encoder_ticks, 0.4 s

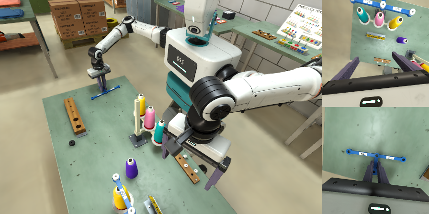R joints 87 76 -104 101 -94 73 -76, 408 -435 743, -1 0 -100, 98 19 -1, 15. L joints -14 132 21 95 -49 88 -142, 409 390 1048, 0 0 -100, 34 -94 0, 128. Torso joints 275. Base. Camera 610 525 1499, -42 -58 -70, -84 53 6
3035,2918,863,3193,979,2884,1186,15,1892,3550,2283,3132,1486,3054,427,128,275,0,0,2048

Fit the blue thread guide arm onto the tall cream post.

3047,2923,873,3203,984,2904,1176,0,1893,3549,2282,3133,1486,3054,427,128,275,0,0,2048
